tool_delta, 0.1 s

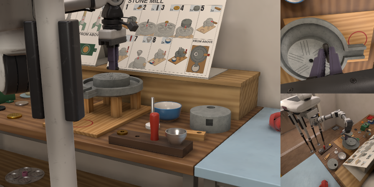R -91 253 1390, 0 100 -1, -39 -1 -92, 10. Camera 435, 0 24 97, 100 1 0

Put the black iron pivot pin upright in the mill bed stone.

R470475509501500479490
